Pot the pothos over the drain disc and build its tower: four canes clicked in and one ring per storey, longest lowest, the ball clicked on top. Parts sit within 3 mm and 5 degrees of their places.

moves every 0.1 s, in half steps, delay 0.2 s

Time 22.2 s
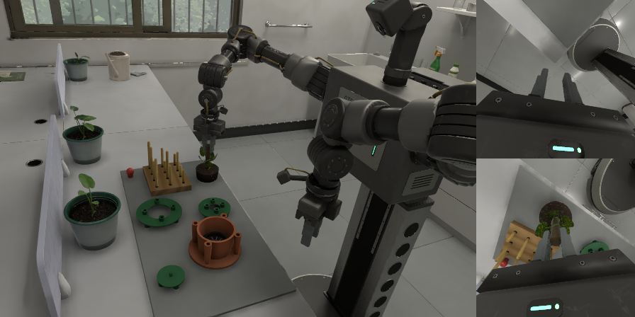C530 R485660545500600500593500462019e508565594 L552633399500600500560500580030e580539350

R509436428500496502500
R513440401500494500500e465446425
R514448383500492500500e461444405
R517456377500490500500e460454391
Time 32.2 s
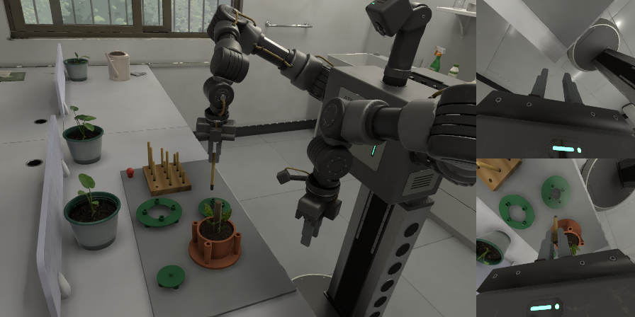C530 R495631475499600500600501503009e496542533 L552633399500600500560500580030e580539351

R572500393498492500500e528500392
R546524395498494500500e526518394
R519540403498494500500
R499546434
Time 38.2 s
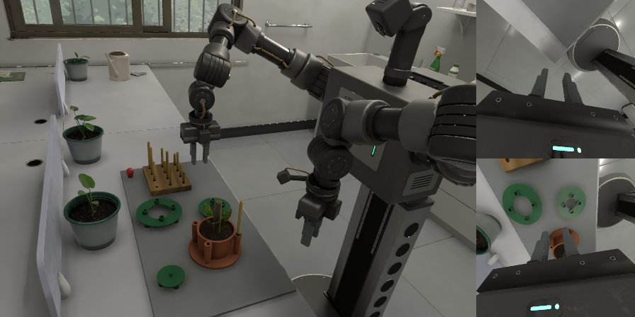C530 R479638486500600500592500540026e495543541 L552633399500600500560500580030e580539350

R422518607502480502500e502528562
R422520605500482500500e500534554
R427524601500486500500
R433528592502488502500
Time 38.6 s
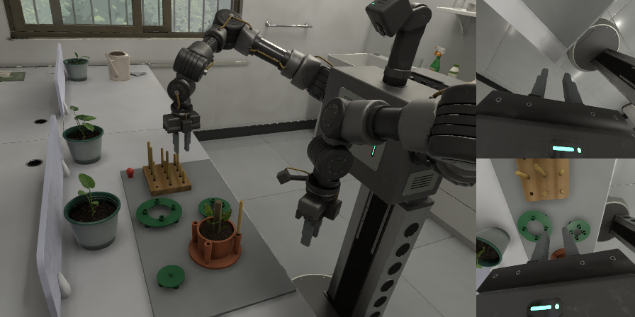C530 R462641508500600499585500553026e495549557 L552633399500600500560500580030e580539350

R453530563502492502500e495536520
R476530532
R491526509
R498518500
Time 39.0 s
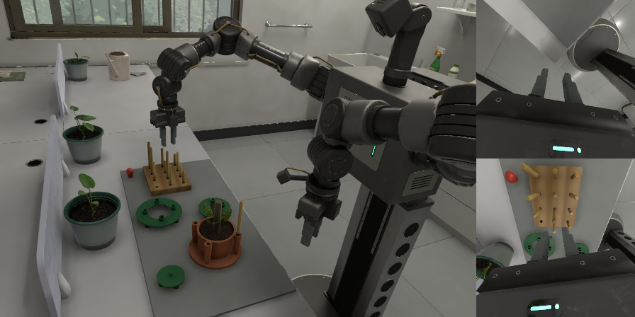C530 R449647527500600500580500560026e494556564 L552633399500600500560500580030e580539350

R500508498
R500502498500498500500
hold
hold
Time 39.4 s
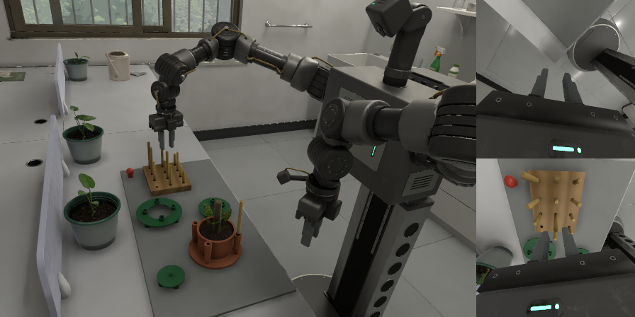C530 R448651528500600500580500561026e493560564 L552633399500600500560500580030e580539350

R500510500
R502522500
R502536500
R500542500e494538506
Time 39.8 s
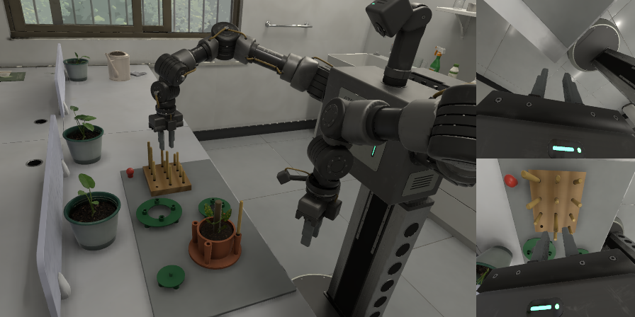C530 R448651528500600500579500561026e493560564 L552633399500600500560500580030e580539350

R500538500
R500530500
hold
R502504498
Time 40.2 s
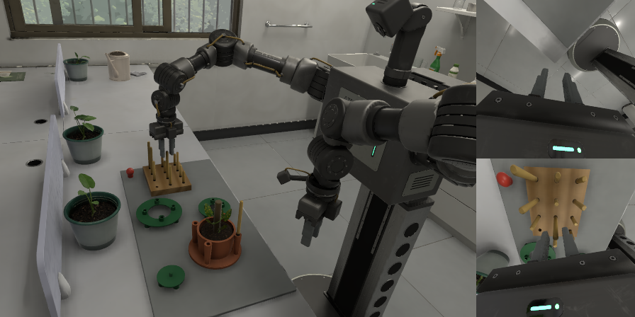C530 R448659528500600500579500561026e492566564 L552633399500600500560500580030e580539350

hold
R500500500500500500474
hold
hold
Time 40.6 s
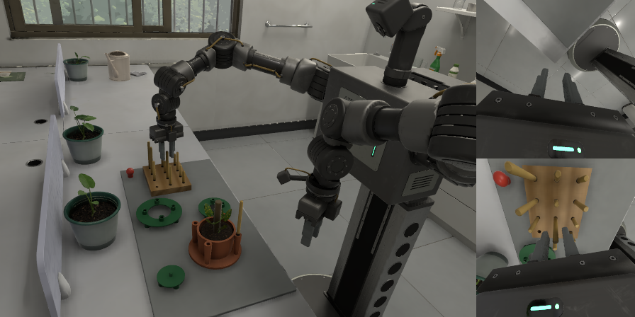C530 R448661528500600500579500561026e492568564 L552633399500600500560500580030e580539350

hold
hold
hold
hold
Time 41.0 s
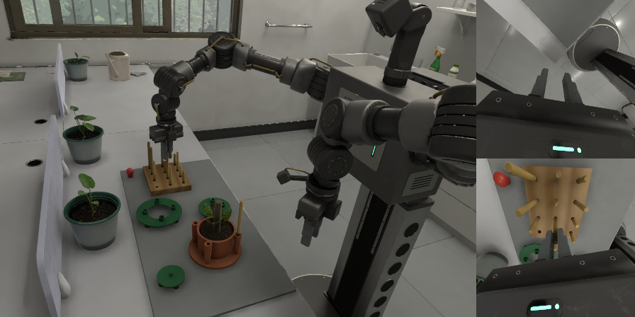C530 R448661528500600500579500561009e492568564 L552633399500600500560500580030e580539350

hold
R500482500
R498464498
R491452491
R481448479
R477440450
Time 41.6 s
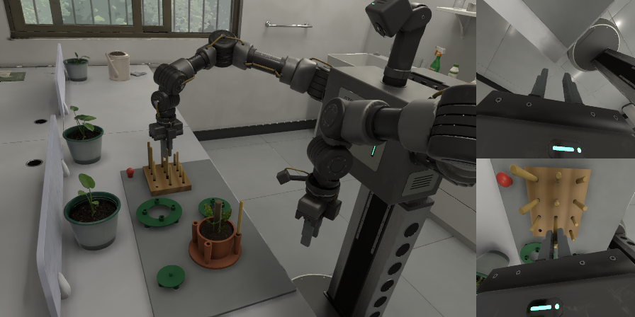C530 R448658528500600500579500561009e492566564 L552633399500600500560500580030e580539350

R480434418
R495438397
R512444385
R526454382e504462416
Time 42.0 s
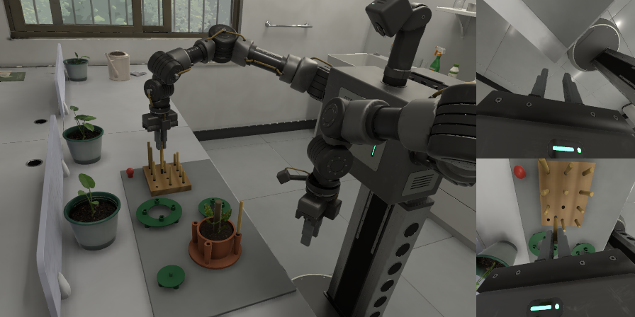C530 R444646518500600500579500561009e491560554 L552633400500600500560500580030e580539351

R536462382e510458418
R544470385
R548474385e513476423
R552478383e518476419
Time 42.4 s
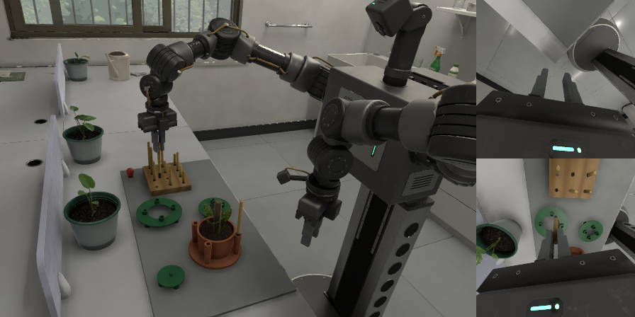C530 R448636494500600500579500561009e491552536 L552633399500600500560500580030e580539351

R556480386e520480419
R560484386e522488419
R564488390
R568494391e532490418
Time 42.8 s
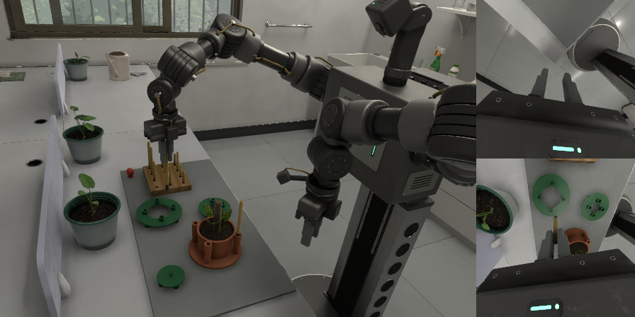C530 R459631470500600500579500561009e495548519 L552633399500600500560500580030e580538351

R570498393e536492414
R573502397e538498418
R579508401
R580520417
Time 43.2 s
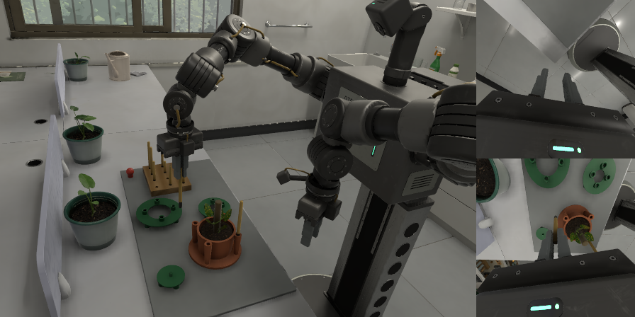C530 R473629447500600500579500561009e501546501 L552633399500600500560500580030e580539351

R577530437
R555534466
R531532490
R510524503
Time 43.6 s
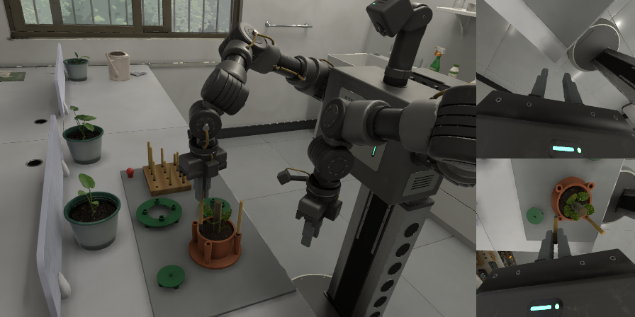C530 R489633429500600500579500561009e507549487 L552633399500600500560500580030e580539351

R502516504
R500508502
R500504500
hold
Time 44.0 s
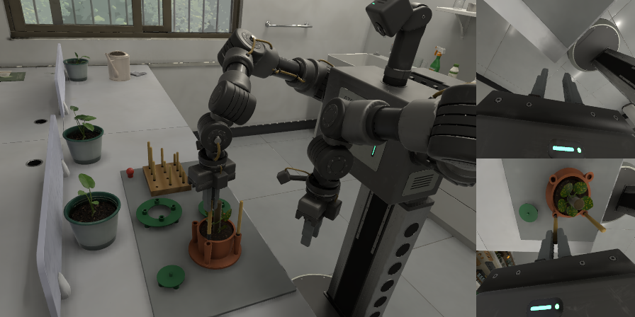C530 R493638428500600500579500561009e506552487 L552633399500600500560500580030e580539350

hold
hold
R500510500
R500522500
R500532500
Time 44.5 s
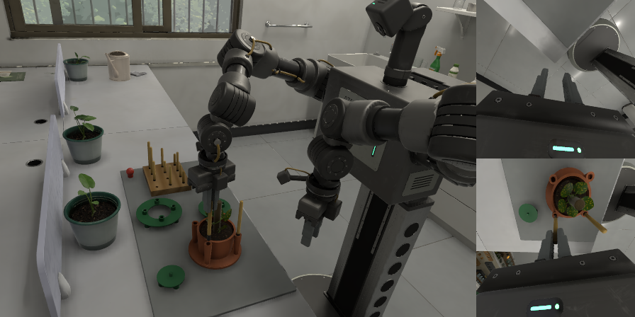C530 R493639428500600500579500561009e506552487 L552633399500600500560500580030e580539350

R500534500
R500534500
R500528500
R500520500
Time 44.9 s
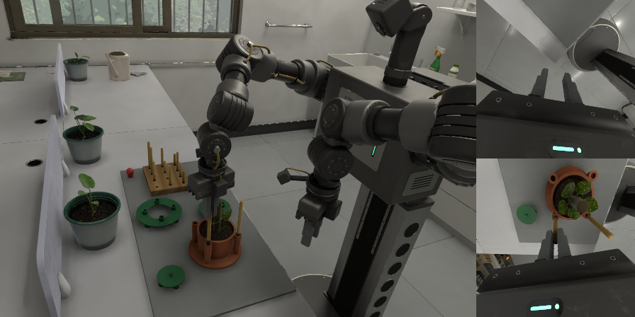C530 R493645428500600500579500561009e505556486 L552633399500600500560500580030e580539350

R500518500500500500500
R500508500
R500500500
R500496500
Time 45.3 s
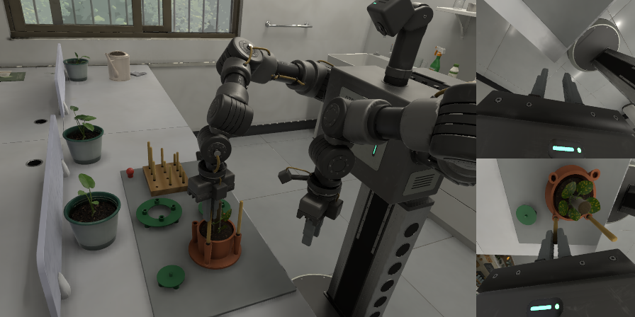C530 R493646428500600500579501561009e505558486 L552633400500600500560500580030e580539350

hold
hold
hold
hold
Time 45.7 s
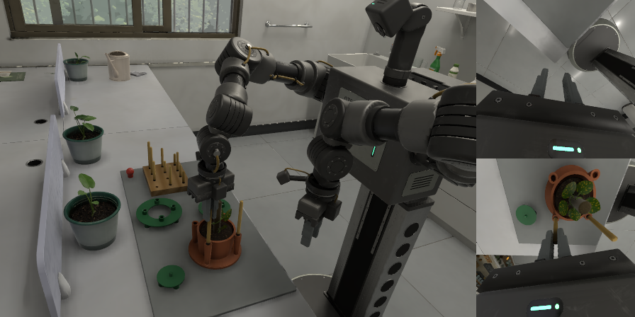C530 R493646428500600500579500561009e505557486 L552633399500600500560500580030e580539350

R500500500
R500502500500500500513
R500504500
hold
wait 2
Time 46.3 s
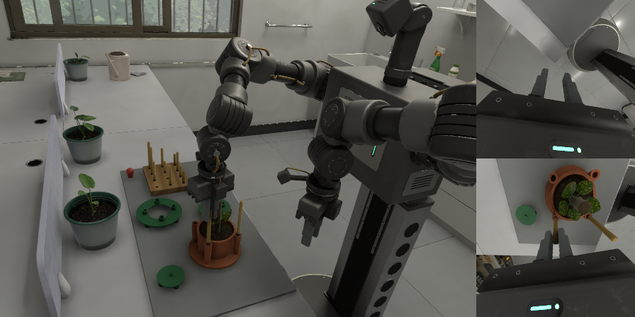C530 R493646428500600500579500561020e505558486 L552633399500600500560500580030e580539350

hold
R500480502
R500460502
R498446504
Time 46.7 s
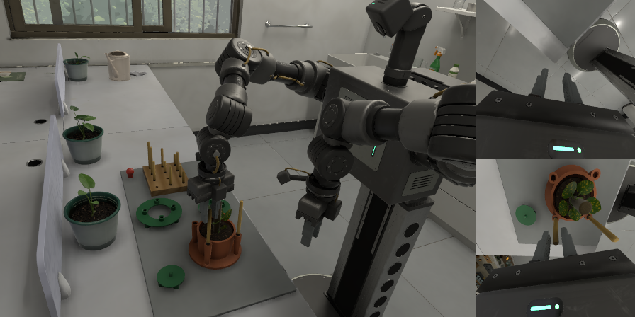C530 R493646428500600500579500561022e505558486 L552633399500600500560500580030e580539350

R495444512500500500504e507458515
R477456540e491460539
R459474573
R443488600500500500500
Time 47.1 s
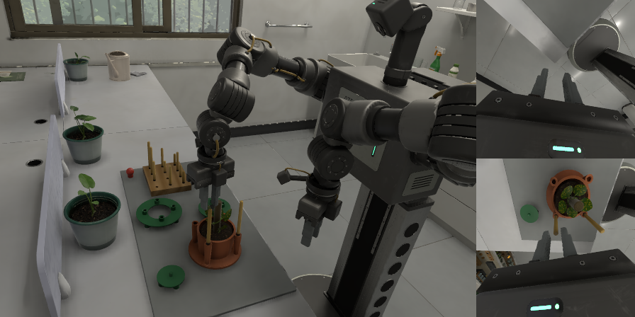C530 R492636430500600500579500561022e506551488 L552633399500600500560500580030e580539350

R434494614
R432498617
R436500614
R436502614e481494593
